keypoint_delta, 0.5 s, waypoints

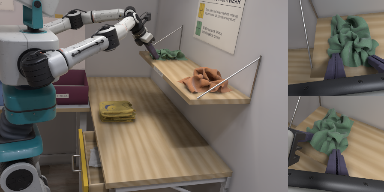R 97 345 1506, 56 74 38, 56 1 -83, 2. L 82 346 1618, 56 80 20, 34 0 -94, 0. Base. Camera 1504, 3 36 93, 100 -9 0

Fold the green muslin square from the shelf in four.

R500503502496502502501502495 L497503508501502494498502503 B500500500
